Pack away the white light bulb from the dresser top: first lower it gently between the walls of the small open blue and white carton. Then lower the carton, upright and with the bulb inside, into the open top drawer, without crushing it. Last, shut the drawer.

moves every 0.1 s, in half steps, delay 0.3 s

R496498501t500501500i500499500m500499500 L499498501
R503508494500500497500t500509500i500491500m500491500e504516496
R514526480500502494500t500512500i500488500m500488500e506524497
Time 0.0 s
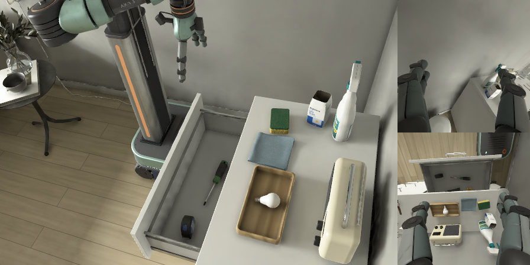C550 R473667451500600500534500594126t500425646i512574647m488574647e394622444 L602681574561516422429468437126t500575645i512426647m488426647e495698645

R525544463500504492500t500511500i500489500m500489500e506544497
R532558450499504487500t500508499i500490499m500490499e516574499
R538570442499506484500t500507500i500489500m500489500
R541574439500506483500t500506500i500489500m500489500
R539572441500506483500t500506500i500490500m500490500
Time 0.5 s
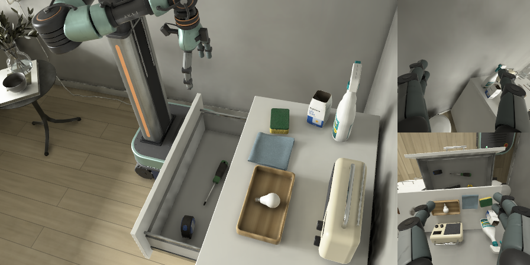C550 R478676444506600500536498593104t500438646i512560647m488560647e396632444 L602681574561517422429468437126t500575645i512426647m488426647e495698644

R541574442496508482500t500507500i500496500m500496500
R541576442493508482500t500508500i500496500m500496500
R541578442491508483500t500499500i500499500m500499500
R539578443491508483500t500504501i500492500m500492500
R541576445489508483500t500501500i500499500m500499500
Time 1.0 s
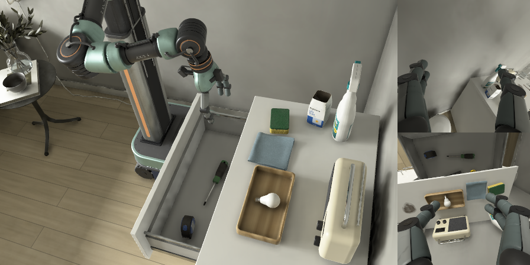C550 R491699425523597498541492591081t500449646i512548647m488548647e402655447 L602681574561517422429468437126t500575645i512426647m488426647e495698644

R542578443487510484500t500503500
R541578445486510483500t500512499i500494500m500494500
R542580446482510484500t500503500i500501500m500501500
R541578448480512486500
R541576450479512487500t500496500
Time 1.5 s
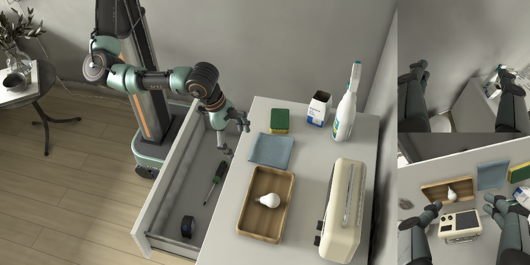C550 R502719411535593488547494588075t500452646i512545647m488545647e411674455 L602681574561517422429468437126t500575645i512426647m488426647e495698645

R538574453477512489500
R532560465480510492500
R525546472484508493500
R514524483489504494500
R506508494
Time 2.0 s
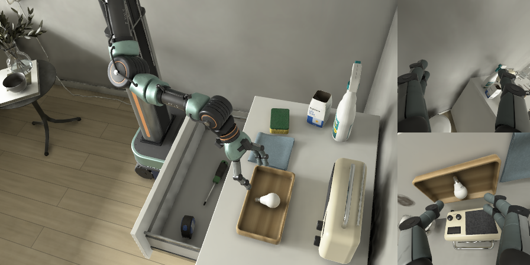C550 R512740398541586469555504583075t500453646i512545647m488545647e425685465 L602681574561517422429468437126t500575645i512426647m488426647e495698645

hold
hold
hold
hold
hold
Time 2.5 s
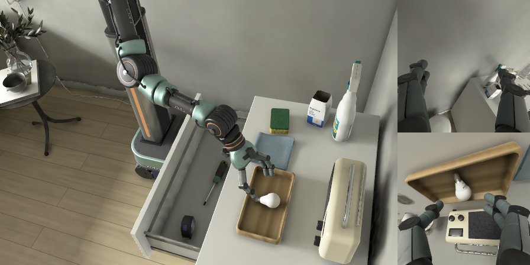C550 R515743395543583464557506582076t500453646i512545647m488546647e428686466 L602681574561517422429468437126t500575645i512426647m488426647e495698645

R497494503
L497498503
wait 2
R500498500i500499500m500499500
R504510493t500505500i500495500m500495500
R513524487499500499500
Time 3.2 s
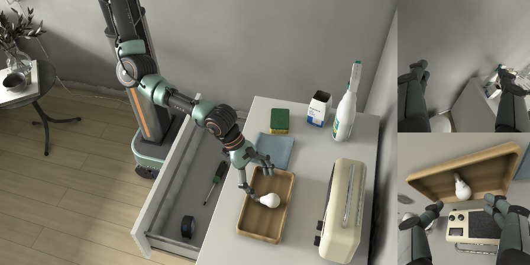C550 R514743396543583464557506582076t500453646i512546647m488546647e427686466 L602681574561517422429468437126t500575645i512426647m488426647e495698645

R518534484i500495500m500495500
R520538483t500504500i500495500m500495500
R518536484501502499500t500504500i500495500m500495500
R516534487t500505500i500495500m500495500
R511526491t500505500i500495500m500495500
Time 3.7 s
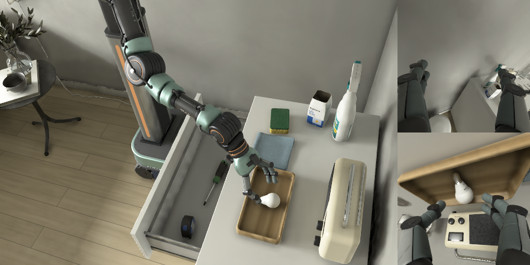C550 R519751391543583464557506582064t500458646i512539647m488539647e437684467 L602681574561517422429468437126t500575645i512426647m488426647e495698645

R506514497t500505500i500495500m500495500
R500504500t500505500i500495500m500495500
Rt500505500i500495500m500495500
Rt500506500i500494500m500494500
Rt500506500i500494500m500494500
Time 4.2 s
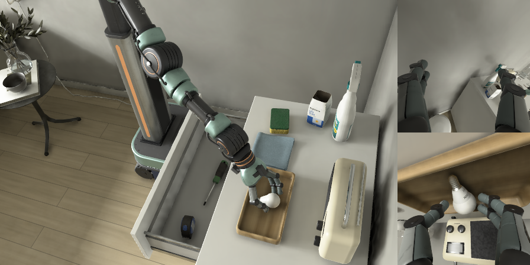C550 R521757389543583464557505582051t500465646i512533647m488533647e449677467 L602681574561517422429468437126t500575645i512426647m488426647e495698645

Rt500506500i500494500m500494500
Rt500506500i500494500m500494500
Rt500502499i500499499m500499499
Rt500505498i500497499m500497499
Rt500507497i500496498m500495498
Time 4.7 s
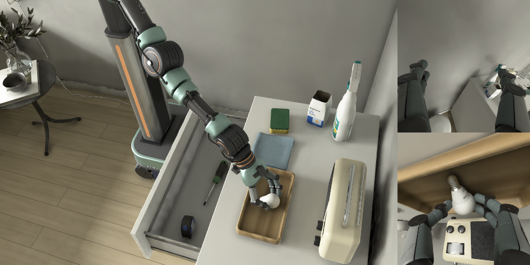C550 R521757389543583464557505582038t500471646i512526647m488527647e449677467 L602681574561517422429468437126t500575645i512426647m488426647e495698645

Rt500507498i500495499
hold
hold
hold
R496494504
hold
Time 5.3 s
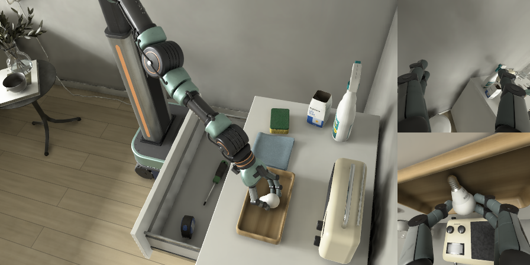C550 R521757389543583464558505582037t500472645i512526647m488526647e449677467 L602681574561517422429468437126t500575645i512426647m488426647e495698645

hold
hold
R500476503
R501454504499498499500
R510444513497498494500
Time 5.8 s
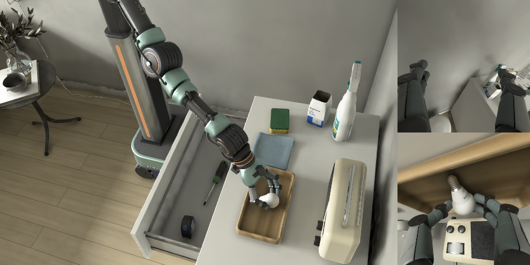C550 R521756389543583464558505582037t500472645i512526647m488526647e448678467 L602681574561517422429468437126t500575645i512426647m488426647e495698645

R524444527496496490500
R545450548493492482500
R560462562490488476500
R567466572489488472500
R567466572489488472500
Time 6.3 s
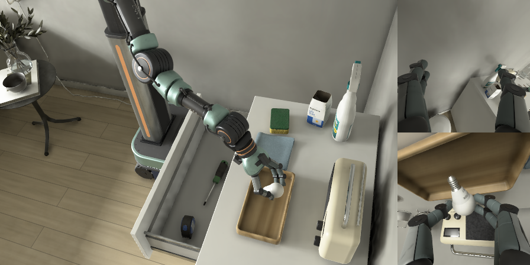C550 R527744394550578463555504583037t500472645i512526647m488526647e439684468 L602681574561517422429468437126t500575645i512426647m488426647e495698645

R565468576489488469500
R560466576490490467500
R555466578489490466500
R553464578487490468500
R548466576487492468500
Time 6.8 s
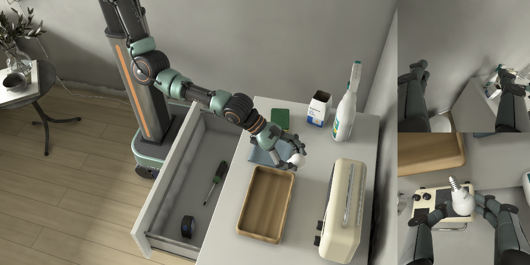C550 R547734416575555462546499589037t500472645i512526647m488526647e435693478 L602681574561517422429468437126t500575645i512426647m488426647e495698645

R545466576489494466500
R543466576489496466500
R540464579489496466500
R534466579489498466500
R531468582489502466500
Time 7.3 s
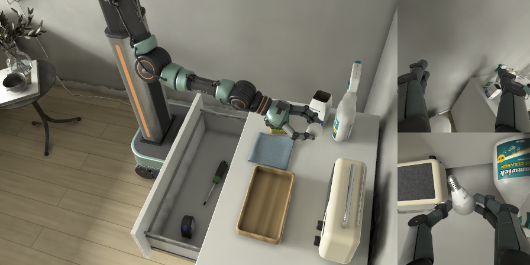C550 R559726434588528463540496592037t500472645i512526647m488526647e436700491 L602681574561517422429468437126t500575645i512426647m488426647e495698645

R530470583489506466500
R529472588490508467500
R524480589496512470500
R521488586501512473500
R516496569504510479500
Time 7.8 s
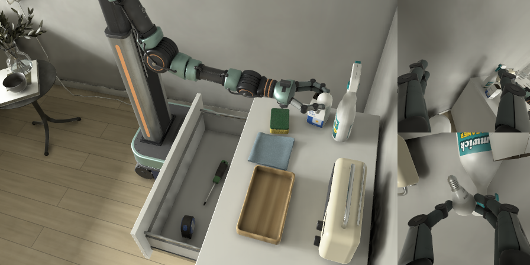C550 R569717458590494458542492591037t500472645i512526647m488526647e442703508 L602681574561517422429468437126t500575645i512426647m488426647e495698645

R510500547504506487500
R504500524503504492500
hold
R497498500
hold
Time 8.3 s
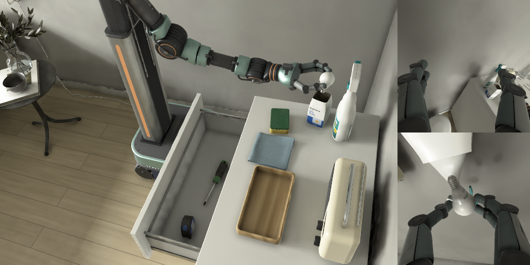C550 R573716472585482451547484587037t500472645i512526647m488526647e450702520 L602681574561516422429468437126t500575645i512426647m488426647e495698645

hold
hold
R499500499
R499500496
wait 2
R497498500
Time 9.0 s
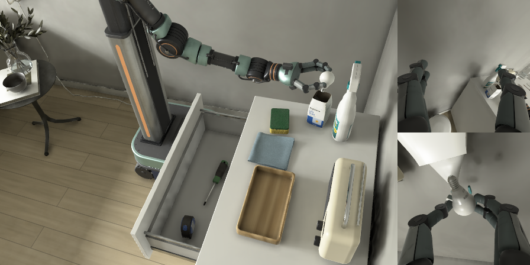C550 R573717472585482451546483587037t500472645i512526647m488526647e450701520 L602681574561516422429468437126t500575645i512426647m488426647e495698645

hold
R496506499
R493522499
R492534497
R493538499
R493540499501500501500
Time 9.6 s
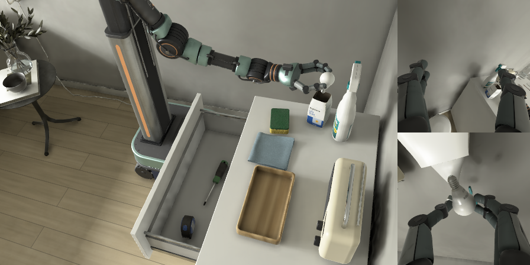C550 R573718471585482451546483587037t500472645i512526647m488526647e450701519 L602681574561516422429468437126t500575645i512426647m488426647e495698645

R493540499
R493532499
R494522500
R496512499
hold
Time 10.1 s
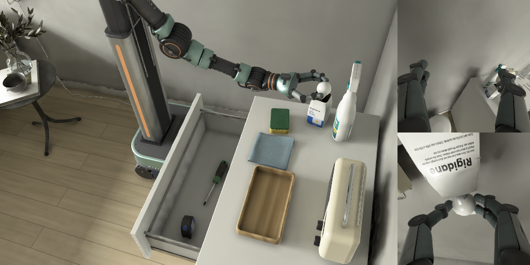C550 R571730471585483451546483587037t500472645i512526647m488526647e455699516 L602681574561517422429468437126t500575645i512426647m488426647e495698645

R497498500
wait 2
Rt500503499i500497499m500497499
Rt500501500i500499500m500499500
Rt500499500i500501500m500501500
Rt500498500i500503500m500503500
Rt500496500i500504500m500504500
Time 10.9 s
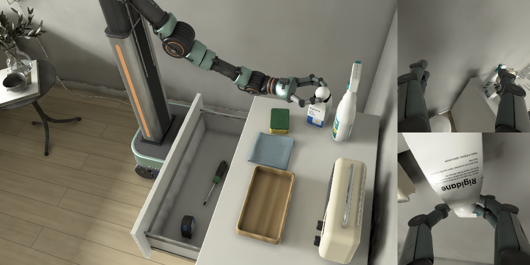C550 R571732471585483451547483587038t500472645i512526647m488527647e456698515 L602681574561517422429468437126t500575645i512426647m488426647e495698645

Rt500494500i500507500m500506500
Ri500505500
Rt500497500
hold
hold
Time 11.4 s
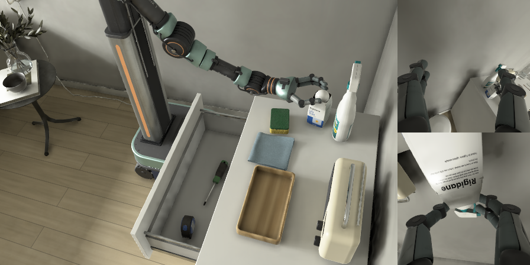C550 R571732471585483451547483587049t500466645i512533647m488532647e456698515 L602681574561516422429468437126t500575645i512426647m488426647e495698645

hold
hold
hold
R500484500501498501500t500493500i500508500m500508500
R501474499501494504500t500484500i500516500m500516500
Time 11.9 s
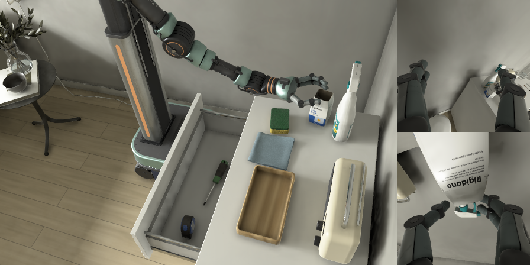C550 R571732471585483451547483587051t500465645i512534647m488533647e456698515 L602681574561516422429468437126t500575645i512426647m488426647e495698645

R506476497504486513500t500479500i500521500m500521500
R513488496509478525500
R517492494511476537500
R516494493516480544500
R513492499517482545500
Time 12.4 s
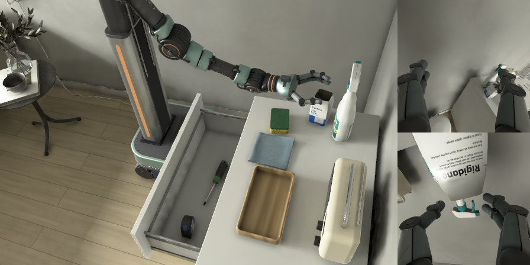C550 R573728471591494459539484591089t500446646i512552647m488552647e449701516 L602681574561516422429468437126t500575645i512426647m488426647e495698645

R506492503517486542500m500501500
R503492506516494544500
R497492506516502549500
R490490507517510554500
R482494510514516554500
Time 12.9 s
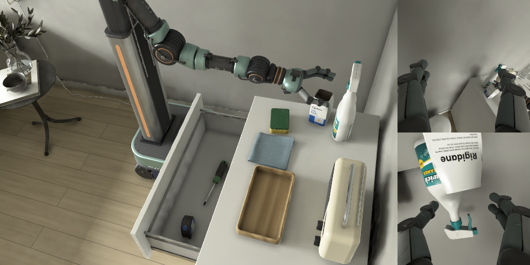C550 R576728470591531474532485593095t500443645i512555647m488555647e449701512 L602681574561517422429468437126t500575645i512426647m488426647e495698645

R477496511510520549500
R473502510507522544500
R472508509506520537500
R476512507504516527500
R483512503503510517500
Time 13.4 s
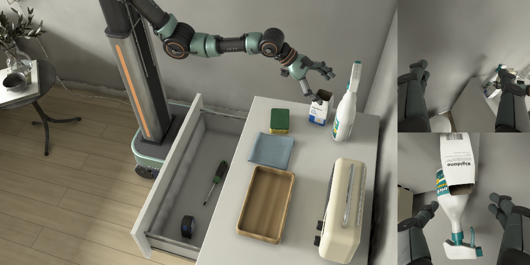C550 R572728473560574469552494585095t500443645i512555647m488556647e461695514 L602681574561516422429468437126t500575645i512426647m488426647e495698645

R490506501
R494500500500502503500
R497498500
hold
R503506500500496500500t500506500i500496500m500496500
